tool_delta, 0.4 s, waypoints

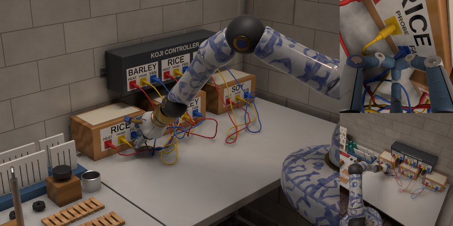R -109 701 1485, -46 67 58, 39 -43 81, 1, tips 0 -10 132, 5 2 129, -9 5 132. Base. Camera 1548, -1 38 92, 100 1 0

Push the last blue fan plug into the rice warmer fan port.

R507505510500500500499t500509494i491495493m513493490 B500500500
